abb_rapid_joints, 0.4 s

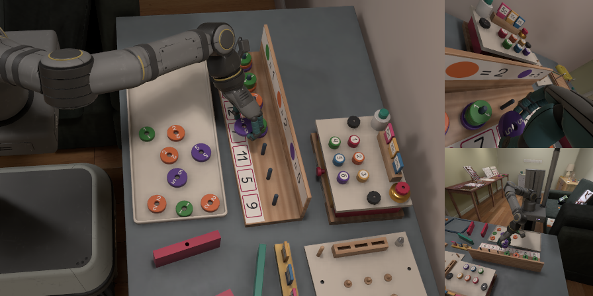R joints -133 -65 -111 91 78 -76 -78, 578 -90 81, -1 0 -100, 56 -83 -1, 37, tips 13 15 104, 18 64 105, 4 65 105. Torso joints 496. Base. Camera 385 -813 1226, 10 50 -86, 99 -10 6
MoveAbsJ [-133.0,-65.2,-110.5,90.7,78.2,-75.9,-78.1], vmax, fine, tool0;
g_MoveTo 37.2;
Set_thumb [12.9,14.8,104.4];
Set_index [17.6,64.2,104.9];
Set_middle [3.7,65.0,105.0];
Set_torso [496.1];
Set_base [0.0,0.0,0.0];

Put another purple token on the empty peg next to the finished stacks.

MoveAbsJ [-135.0,-69.6,-112.2,78.1,76.8,-70.8,-88.7], vmax, fine, tool0;
g_MoveTo 22.7;
Set_thumb [13.8,26.0,102.4];
Set_index [17.1,57.5,104.4];
Set_middle [3.8,61.1,104.2];
Set_base [0.0,-0.1,0.0];
